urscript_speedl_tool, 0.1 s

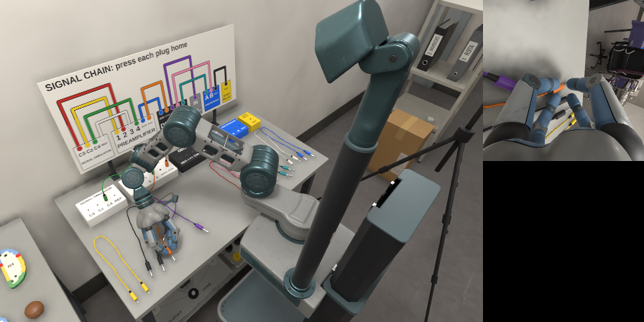R -199 934 532, 44 73 -53, -22 -49 -85, 24, tips 0 -22 157, 21 0 157, 0 21 158, -21 0 157. Base. Camera 965, 4 70 72, 100 -6 0

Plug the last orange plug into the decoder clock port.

speedl(in_tool([-0.007, -0.003, 0.005, 0.00, 0.00, 0.00]), a=5)
rq_move(216)
set_thumb([0.000, 0.000, 0.000])
set_index([0.000, 0.000, 0.000])
set_middle([0.000, 0.000, 0.000])
set_ring([0.000, 0.000, 0.000])
set_base([0.000, 0.000, 0.00])
